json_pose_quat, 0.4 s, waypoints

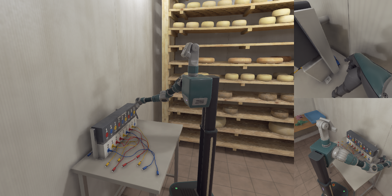R 529 -453 46, -10 67 -74, 99 3 -10, 72, tips 15 -12 123, 15 105 124, 6 43 74, -10 40 66, -22 39 59. Base. Camera 479 1237 733, -6 -96 -27, -100 7 -2
{"arm": {"position": [0.529, -0.453, 0.046], "rotation": [0.290, -0.661, -0.658, -0.215], "gripper": 0.072, "thumb": [0.015, -0.012, 0.123], "index": [0.015, 0.105, 0.124], "middle": [0.006, 0.043, 0.074], "ring": [-0.010, 0.040, 0.066], "little": [-0.022, 0.039, 0.059]}, "base": [0.000, 0.000, 0.000]}

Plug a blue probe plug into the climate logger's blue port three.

{"arm": {"position": [0.530, -0.453, 0.043], "rotation": [0.259, -0.631, -0.705, -0.193], "thumb": [0.015, -0.012, 0.122], "index": [0.015, 0.106, 0.124], "little": [-0.021, 0.039, 0.060]}}
